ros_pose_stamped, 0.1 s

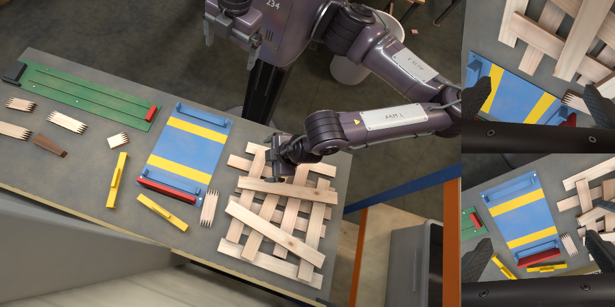R 307 23 463, 0 0 -100, 0 100 0, 110. L 377 236 207, -6 -30 -95, 79 57 -23, 110. Base. Camera 699 261 933, -35 -17 -92, -57 82 6
right_pose: {position: {x: 0.3073, y: 0.0234, z: 0.4629}, orientation: {x: 0.000, y: -1.000, z: 0.001, w: 0.001}}
right_gripper: {position: 0.1100}
left_pose: {position: {x: 0.3771, y: 0.2355, z: 0.2069}, orientation: {x: 0.438, y: 0.886, z: -0.150, w: 0.041}}
left_gripper: {position: 0.1100}
base: {forward: 0.0000, left: 0.0000, turn_left: 0.000}

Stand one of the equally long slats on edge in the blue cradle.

right_pose: {position: {x: 0.3071, y: 0.0236, z: 0.4630}, orientation: {x: 0.000, y: -1.000, z: 0.001, w: 0.001}}
left_pose: {position: {x: 0.3794, y: 0.2402, z: 0.2014}, orientation: {x: 0.480, y: 0.871, z: -0.101, w: 0.028}}
base: {forward: -0.0001, left: 0.0000, turn_left: 0.000}
